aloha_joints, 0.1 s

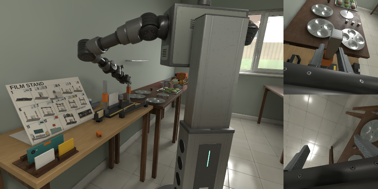R joints 116 30 -115 99 -75 20 156, 544 -250 369, 0 0 -100, 0 100 0, 110. L joints 48 64 -79 102 -5 -8 -111, 595 327 199, 72 -48 -50, -56 -83 0, 32. Torso joints 857. Camera -754 396 417, 96 -14 -23, -13 -99 4
[0.837, 1.124, -1.380, 1.775, -0.079, -0.144, -1.931, 0.29, 2.016, 0.523, -2.016, 1.722, -1.304, 0.347, 2.731, 1.00, 0.857]

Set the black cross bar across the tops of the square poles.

[0.843, 1.128, -1.378, 1.781, -0.086, -0.146, -1.926, 0.29, 2.016, 0.522, -2.016, 1.722, -1.304, 0.347, 2.731, 1.00, 0.857]
